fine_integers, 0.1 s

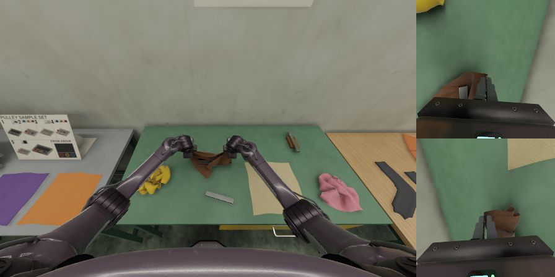R 635 -129 962, 46 -1 -89, -89 1 -46, 5. L 637 104 962, 46 -1 -89, 89 -2 46, 2. Base. Head 0 49. Camera 135 0 1652, 66 0 -75, 0 -100 0
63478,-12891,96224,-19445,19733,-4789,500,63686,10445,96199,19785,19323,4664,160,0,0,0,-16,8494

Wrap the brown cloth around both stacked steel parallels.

65434,-13148,95596,-19162,19445,-5199,326,65531,10429,95509,19464,19035,5020,0,7,-17,-1,-45,8470
